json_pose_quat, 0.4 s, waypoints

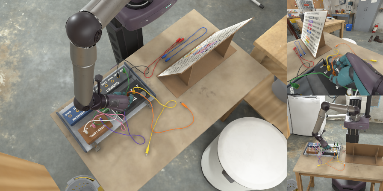R 265 -249 75, -32 53 -79, 86 51 0, 10, tips 15 29 124, 15 65 125, 6 43 74, -10 40 67, -22 39 60. Base. Camera 698 -431 1149, -33 20 -92, 63 78 -5
{"arm": {"position": [0.265, -0.249, 0.075], "rotation": [0.284, -0.468, -0.822, -0.159], "gripper": 0.010, "thumb": [0.015, 0.029, 0.124], "index": [0.015, 0.065, 0.125], "middle": [0.006, 0.043, 0.074], "ring": [-0.010, 0.040, 0.067], "little": [-0.022, 0.039, 0.060]}, "base": [0.000, 0.000, 0.000]}

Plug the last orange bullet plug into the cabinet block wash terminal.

{"arm": {"position": [0.273, -0.261, 0.131], "rotation": [0.269, -0.484, -0.820, -0.145], "gripper": 0.011, "thumb": [0.014, 0.028, 0.125], "index": [0.015, 0.066, 0.126], "little": [-0.021, 0.039, 0.059]}}
